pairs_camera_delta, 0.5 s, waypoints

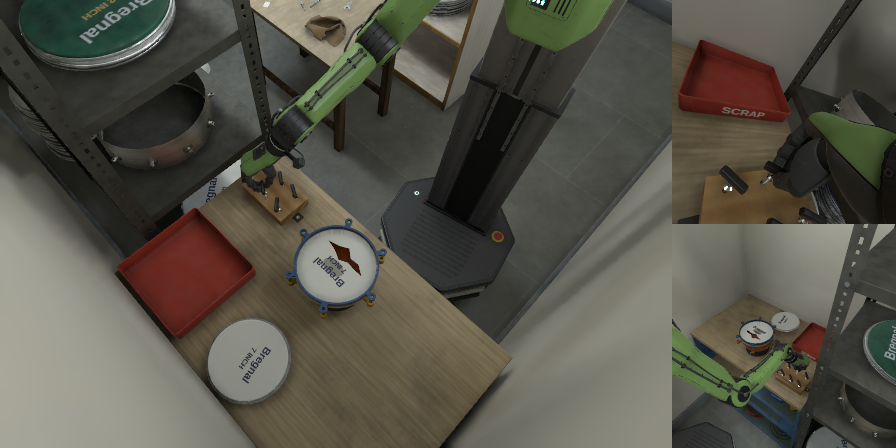R -193 -101 1205, 1 49 87, -99 15 -7, 6, tips 15 36 124, 24 56 126, 6 57 125, -10 43 56. Base. Camera 1116, 0 -46 -89

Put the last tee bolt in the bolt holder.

position x=+0 y=+9 z=+17 rotation rx=+0.1 ry=-0.8 rz=-1.6 grip=-6 thumb thumb_x=+1 thumb_y=+10 thumb_z=-3 index index_x=-1 index_y=-6 index_z=-2 middle middle_x=+0 middle_y=-4 middle_z=-1 ring ring_x=+0 ring_y=+0 ring_z=+0 | base forward=+0 left=+0 turn_left=+0.0
